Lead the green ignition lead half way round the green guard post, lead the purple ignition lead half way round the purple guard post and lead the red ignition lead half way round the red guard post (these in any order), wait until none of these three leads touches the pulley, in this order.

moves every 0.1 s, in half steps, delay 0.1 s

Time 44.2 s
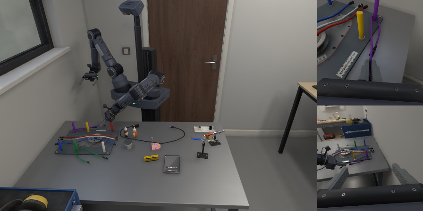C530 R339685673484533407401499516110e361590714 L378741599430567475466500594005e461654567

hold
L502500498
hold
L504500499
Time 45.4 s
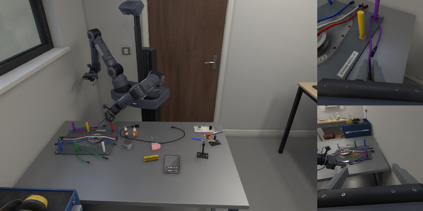C530 R339685673484533407401499516110e361590714 L378741598430567475466500594019e461654567

hold
hold
hold
hold
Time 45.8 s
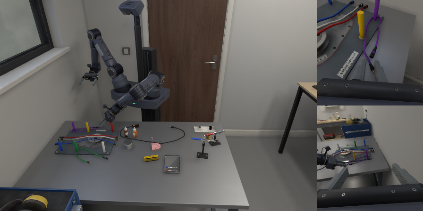C530 R339685673484533407401499516110e361590714 L378741598430567475466500594020e461654567

L500464500500500500503
L496428497500502500516
L489404492500504500500
L480400486500504498528
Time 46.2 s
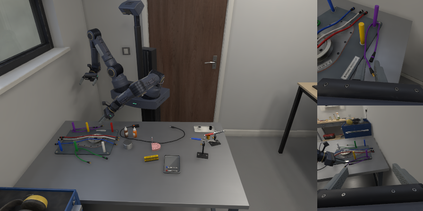C530 R339685673484533407401499516110e361590714 L377729597430567476467500595031e463643568

L462406475500506498500
L446420464500510500500
L433448453500518498500e485434538
L420468445500524498500e464446542
